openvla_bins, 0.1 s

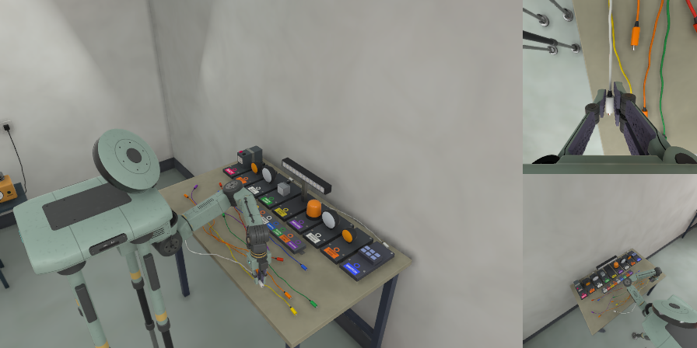R -10 423 1597, 0 82 57, 87 -28 40, 12. Base. Camera 1301, -1 -84 -55

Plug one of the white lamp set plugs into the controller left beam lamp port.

125 111 138 132 138 136 1 128 128 128
